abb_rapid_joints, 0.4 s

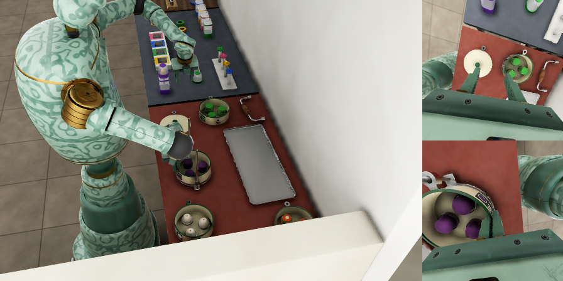R joints 65 16 -121 92 -141 67 -13, 313 -70 834, 1 0 -100, -100 3 -1, 3. L joints 84 49 -104 107 -138 100 -57, 417 281 1031, 0 21 -98, 100 4 1, 54. Torso joints 484. Base. Camera 191 -1189 2134, 17 68 -71, 98 -22 2
T_ROB_R: MoveAbsJ [65.1,16.2,-120.6,92.1,-141.5,66.5,-12.7], vmax, fine, tool0;
T_ROB_R: g_MoveTo 3.3;
T_ROB_L: MoveAbsJ [83.7,49.2,-103.6,106.5,-138.0,100.1,-57.3], vmax, fine, tool0;
T_ROB_L: g_MoveTo 53.8;
Set_torso [484.1];
Set_base [0.0,0.0,0.0];

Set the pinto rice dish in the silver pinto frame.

T_ROB_R: MoveAbsJ [64.7,16.1,-120.7,91.7,-142.1,66.3,-12.4], vmax, fine, tool0;
T_ROB_R: g_MoveTo 0.4;
